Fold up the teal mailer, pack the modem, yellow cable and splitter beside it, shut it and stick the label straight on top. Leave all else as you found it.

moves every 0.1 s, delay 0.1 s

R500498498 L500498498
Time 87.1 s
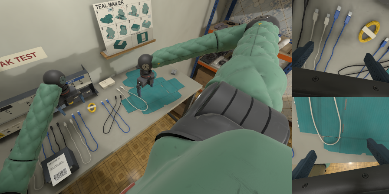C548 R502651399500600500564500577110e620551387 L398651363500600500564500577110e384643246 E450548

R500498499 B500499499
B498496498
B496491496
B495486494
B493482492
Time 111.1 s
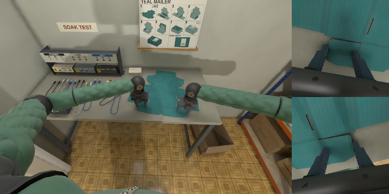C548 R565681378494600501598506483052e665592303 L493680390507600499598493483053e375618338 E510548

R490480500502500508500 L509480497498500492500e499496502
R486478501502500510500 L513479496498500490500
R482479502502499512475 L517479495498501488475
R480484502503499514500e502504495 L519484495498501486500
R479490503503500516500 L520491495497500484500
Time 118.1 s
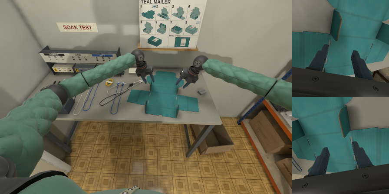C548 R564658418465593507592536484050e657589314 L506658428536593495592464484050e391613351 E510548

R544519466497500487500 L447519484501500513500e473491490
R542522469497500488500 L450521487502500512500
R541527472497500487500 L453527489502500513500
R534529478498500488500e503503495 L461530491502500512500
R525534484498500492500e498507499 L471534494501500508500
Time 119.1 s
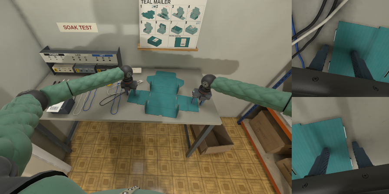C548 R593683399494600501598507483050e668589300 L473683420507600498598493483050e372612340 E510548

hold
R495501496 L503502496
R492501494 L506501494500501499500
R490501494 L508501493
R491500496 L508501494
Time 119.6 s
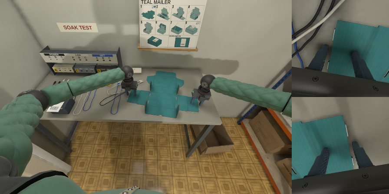C548 R592683398494600502598506483051e668589301 L474683419506600499598494482051e372612340 E510548

R494497498 L506498495
R496493499 L505494496
R497489500 L504489498
R495486500 L505485498
R493483500 L507483497
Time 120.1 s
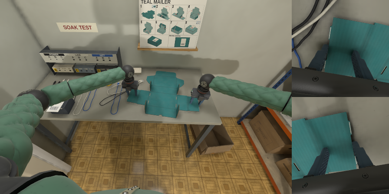C548 R590681398494600501598506483051e668588301 L475681418507600499598493482051e373612340 E510548

R490481500 L510481497
R485478502e493494512 L515479496
R480478503 L520478495
R473480504 L526480494e518498514
R469485505 L531485493
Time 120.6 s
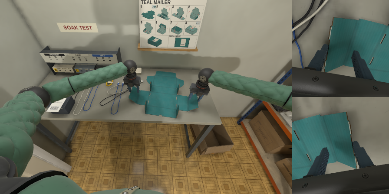C548 R585670399495600501598505483053e668584304 L481670418506600499598494483053e374609343 E510548

R464492506 L536492492
R468498505 L532498493
R497501500e498503501 L503501498
R529499494e514498484 L473499504
R537488492e519492480 L473488504
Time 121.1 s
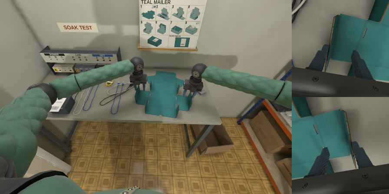C548 R577666400495600501598505483050e663583310 L489665416506600499598494482050e381609348 E510548

R529475492501499502480 L490474500500501499540
R521477494504493502500 L508472498501507500500
R517488495506487503500 L519479497501514500500
R515496496506484504500 L525486499501518500500
R514498497506484504500 L525489503501517501500
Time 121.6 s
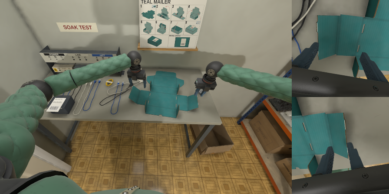C548 R590658398490599506599510496030e673578298 L489656417507600499595493469090e378604348 E510548

R514499497507483503500 L526491506501517501500
R514500497507483503500 L525493507500517500500
R513501496507484503500 L525495507500518500500e531495517
R512502496507484503500 L525495508501517500500
R512504496506483504500 L525497509502517500500
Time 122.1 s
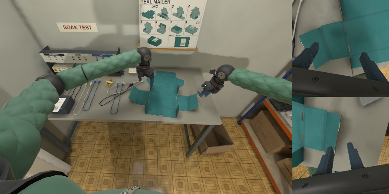C548 R597659396481597513595515528030e679579288 L503652420505600497580494440090e389602356 E510548

R511506497506483504500e503505492 L524499510501518500500
R510508497507484503500e502504494 L524500511501517501500
R508510498507484503500 L524502511501517501500
R504512498507483504500 L523505510501517500500
R501512499507483504500 L521509509501518500500
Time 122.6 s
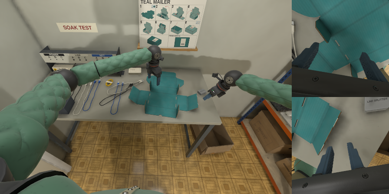C548 R603664395469594517580516558030e682580280 L516653427503600498556496417090e403599363 E510548

R498512499507484503500 L516515507501518500500
R496512500507484503500 L511521504501517500500
R493512499506484503500 L505524502502516500500
R493511500507484503500 L500525500502517500500
R492511501507484503500 L498526499501517500500e511506500
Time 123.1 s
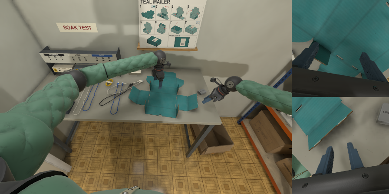C548 R601672395458589517557512581030e682585278 L523664430502600499527498404090e413601365 E510548

R491511500507483503500 L499526499501517500500
R492510500506483503500e490514511 L500524499501517500500
R492509501506484504500e490513512 L499523499501517501500
R493508501507484504500 L499520499501517501500
R493507500507484503500 L499517499501516500500
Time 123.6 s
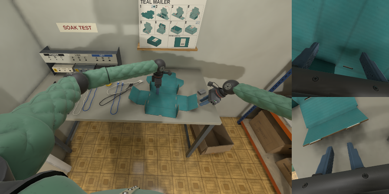C548 R598678396447584513529504596030e679591280 L523678430500600499494499400090e415604364 E510548

R494506500504490502500 L499513499501510500500
R493506500 L499511499
R496504499 L499506499
hold
hold
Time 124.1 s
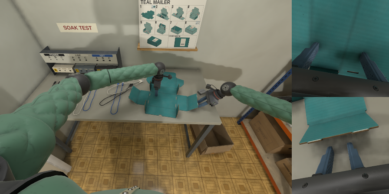C548 R596681397443582510517500599030e677596282 L523683430500600500482500402090e417606364 E510548

R499499501
R495499501
R477498504
R460498508e484507524
R463497507
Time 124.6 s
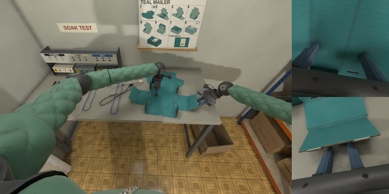C548 R589682398443582510517500599030e675597284 L523683431500600500482500402090e416606365 E510548

R479494504500500499500
R487482502500500497500
R486471502499500494500
R479466503499500493500
R471466504499500493500e489484527
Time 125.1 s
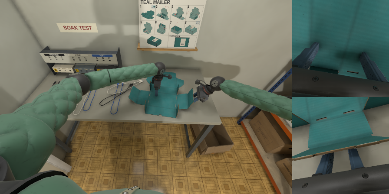C548 R579674400448585509517500599030e672594291 L523683431500600500482500402090e416606364 E510548

R464473506498500491500
R459479507498500489500
R459489506497500487500
R467496502497500487470
R482497485498500489500e487491519
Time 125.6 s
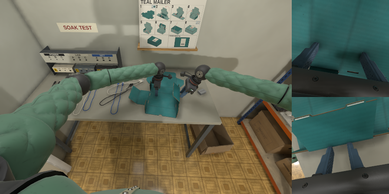C548 R560663403466594506517500599030e664586307 L523683430500600500482500402090e417606364 E510548

R496495465499500492500e504490499
R495492453500500494500e510493491
R483491448501500494500
R470491453502500494500
R460492459502500494500
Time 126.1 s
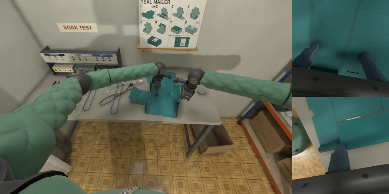C548 R553660383479598507518496598000e665581307 L523682430500600500482500402090e417606364 E510548

R452493473501500495500
R446495483501500495500e465504536
R443497492502500494500
R443499499503500494500
R445501501502501495500
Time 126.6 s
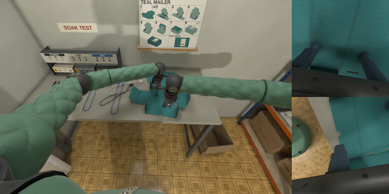C548 R527658372489599511517491598000e652583321 L524683430500600500482500402090e417606364 E510548

R446504501502501495500e447508536
R450513500503500495500e447510532
R459523501503500494500
R471530500502500494500
R484530500502500495500
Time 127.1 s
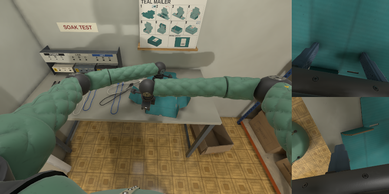C548 R502665373500599516517485597000e625587338 L524682430500600500482500402090e418606364 E510548

R494524498
R499514499 L499507499500500500500
R501506499501500500500
hold
R500499499
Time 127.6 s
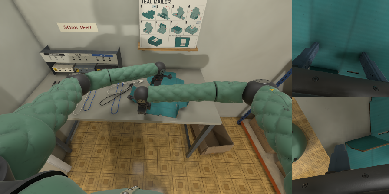C548 R499675373503598518516482597000e618593340 L524683430501600500482500402090e418606364 E510548

hold
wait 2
R502496506
R504493514
R505485519e501489503
R505479521e502485504
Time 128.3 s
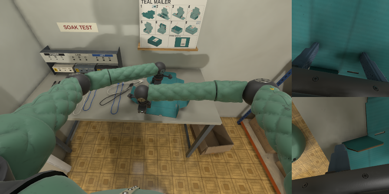C548 R500674376503598518516482597000e618592340 L524682430501600500482500402090e418606364 E510548

R506479524e500487504
R505486520e499493503
R500495497
R498504473500500500540
R512506473500500500540
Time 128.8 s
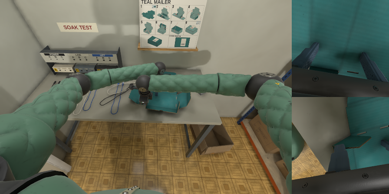C548 R501666383503599517516483597000e618587342 L524683430501600500482500402090e418606364 E510548

R528506486501500500540e525501487
R535511499501500500534e528500485
R532518505e521505486
R525526506e513509489
R517528507500500501500
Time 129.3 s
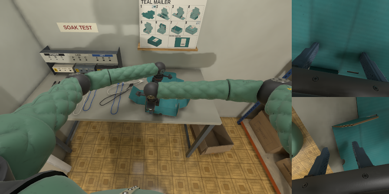C548 R513673377503598518516482597050e629589335 L524683431501600500482500402090e418606364 E510548

R509514510501499506500
R505498512502498511500
R503488512502498514500
R502483512501498516500 L499507497
R503481515501497517500
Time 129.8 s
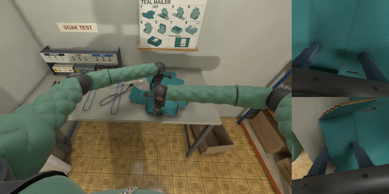C548 R518678382489598518516484597052e638593328 L524683431501600500482500402089e418606364 E510548

R503483516502497516490
R503487517501498516500
R503491517500499515481
R503497516499499512500
R502501511498499510483
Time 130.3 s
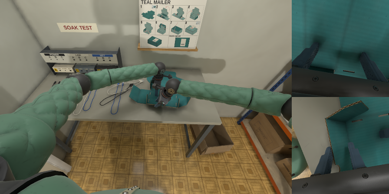C548 R519671390460590516517490598029e648595320 L524683431500600500482500402090e418606365 E510548

R501504506498500506500
R499506501498500503487 L499503497
R498505498498500501500e495503503 L498487501496500501500
R497504494497500500500 L496469506492499501500
R498504493497500500500 L489464515491499501500
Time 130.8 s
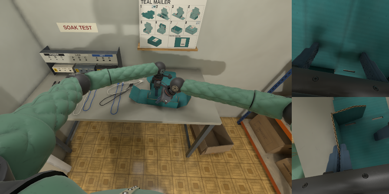C548 R520672393451586513517494598003e649597317 L523681430499600498482497402090e418605364 E510548

L479473519491500501500
L472489515491500502500
R497504496 L470499509492500502500e505496503
L480503498495500501500
L490499490498499500490
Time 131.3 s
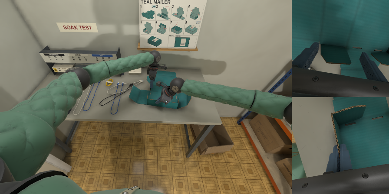C548 R520672392451586513517495598003e650597317 L512672438497598481483481403090e418599367 E510548

L496493488502500500500
R498504497498500500500 L498488489504500500479
L499486488504500499500
L498488485503500499500
L497489480503500499500
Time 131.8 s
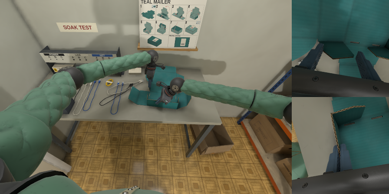C548 R520672391451586510515497599003e650597317 L510667434498599485483485403071e410598365 E510548

L496491477503500500500
L495494475504500500500
L495498475504500499500
L496502474503500499500
L496505475503500499500e490504495
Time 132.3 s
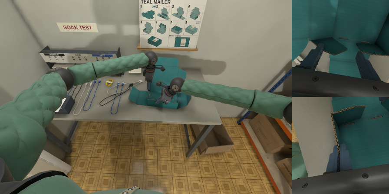C548 R520672391451586510515497599003e650597317 L508663423499600494483494402071e399597362 E510548

L496508474503500499500
L495511476502500499492
L497512483
L499513492499499500480
L500512497
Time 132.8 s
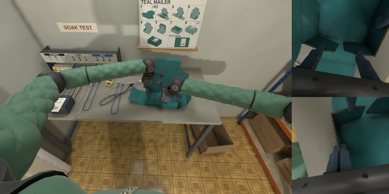C548 R520672392451586510515497599003e650597318 L506665413501600501482501402068e392599359 E510548

hold
L500508500
hold
hold
R499503498501501499523
R500502498 L500508500501500500500
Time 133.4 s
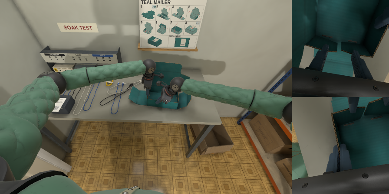C548 R520672393450586510516498599003e649597318 L506666412501600499483500401050e392600359 E510548

R502497498
R506487497501501500500
R513476496500503501500
R519469495498507502500
R524467496497511504500e521487484
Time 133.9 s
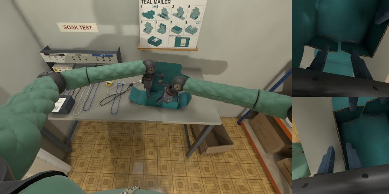C548 R523667391451586511518498598026e653595315 L506666412500600500483501401048e392599358 E510548

R527469497496515506500e523489480
R529473498495517507500e523492477
R531476499495518507540e523494475
R533479501495518507540e521494475
R534481501496517507540
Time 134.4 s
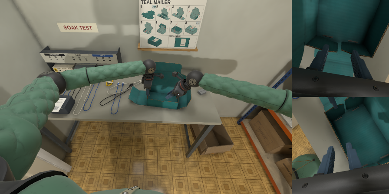C548 R538652391446582519544508589027e666589304 L506666412500600501483501401049e392600358 E510548

R534481501496517507527
R535482501495517507500
R536484503495517507500
R536488504496517506500
R537492505495518506500e513494479
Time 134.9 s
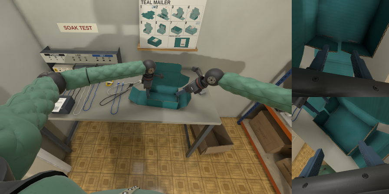C548 R557643392444577530568523569075e678585288 L506667412500600501483501401049e391600359 E510548

R538494506495518507500e512493480
R538497507495517507500
R538501508496517507500
R538503508496518506500
R536504508495518506500
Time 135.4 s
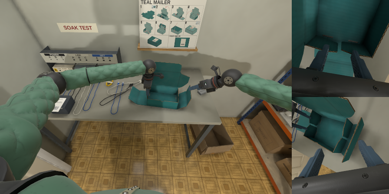C548 R578641396446573541583538542075e685582275 L506666413500600501483501401049e391600359 E510548

R533510511495518507500
R528517514496517507500
R515525515496517506500
R503532515495518506500e490517514
R494534515495518506500
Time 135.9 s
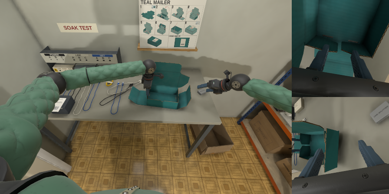C548 R594649403452571551586551510075e686585270 L506666413500600501483501401049e391600359 E510548

R488532513496516506500
R481517509498510504500
R474503505
R471494504
R467491504500500499500e487507522
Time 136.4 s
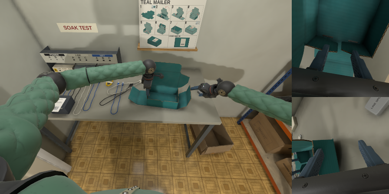C548 R587661409458571557581558487075e680595277 L506666413500600501483501401048e391600359 E510548

R464493505e484509525
R460496506500500499500e481512527
R460502506500500498500
R462506506500500498477
R468512505500500498500
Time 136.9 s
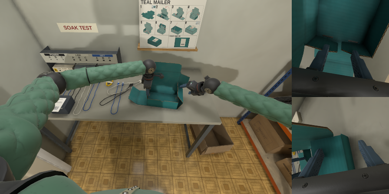C548 R567660412460572557582556487075e673600288 L506666413500600501483501401048e391600359 E510548

R474517503500500495474
R484520501499500490500
R493521500499500485488e482505521
R500521499500501482500e483504520
R501523499501502481490e482507519
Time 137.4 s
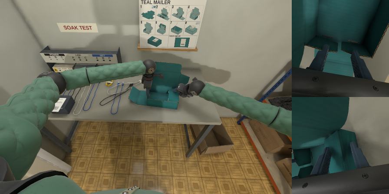C548 R557669414471577557589544486039e663607297 L506666412500600501483501401049e392600359 E510548

R504518499501502480490
R504513499501501480490
R508506499501501480490
R508502500501501481469
R507501500500501487500
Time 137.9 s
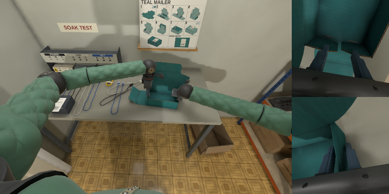C548 R559676414500580560598511485022e656608305 L506666413501600501483501401049e392600359 E510548

hold
R505500500
hold
hold
hold
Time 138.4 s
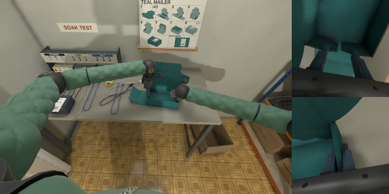C548 R560677414509580560599500485010e654608307 L506666412501600500483500401049e392600359 E510548

hold
hold
hold
hold
hold
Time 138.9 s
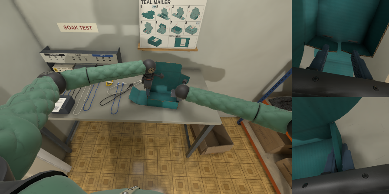C548 R560677413509580560599500485009e654608307 L506666412500600500483500401049e392600359 E510548

hold
R501506500501500500500e496502503
R501512500502500499500e495505502
R501517500502500498500
R501521500501501497510
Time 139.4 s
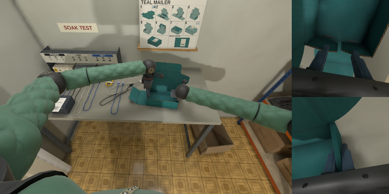C548 R560677414509579560599500485009e654607308 L506666413501600501483501401049e392600359 E510548

R501522500500501498505
hold
hold
hold
hold
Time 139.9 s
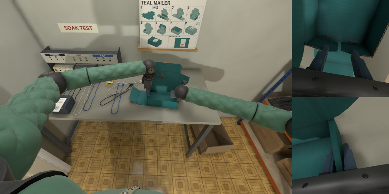C548 R560679414510581558599499485014e654608309 L506667414500600500483500401049e393600360 E510548

hold
R501516502
R501518502
R501519502
hold
hold
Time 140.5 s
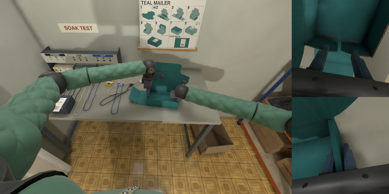C548 R560679414509582557599499485014e653608310 L506667414500600500483500401049e393600360 E510548

R501505504506501499500
R501494505507501500486e500502499
R501492506
hold
hold
